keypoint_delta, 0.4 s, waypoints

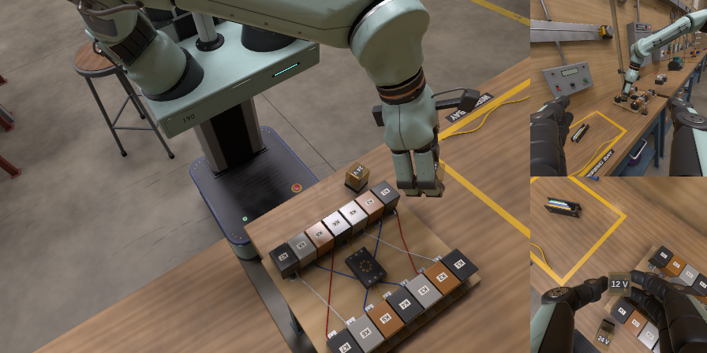R 213 485 327, 38 91 -16, -39 0 -92, 28, tips 0 -25 176, 15 26 178, -15 25 178. L 317 309 707, -21 15 -97, -97 9 22, 152, tips 0 92 177, 15 -91 178, -15 -91 178. Camera 1513, -11 81 58, 99 13 0

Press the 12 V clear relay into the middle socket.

R432503434476500437463499484t500535482i500472488m500472489 L500500500
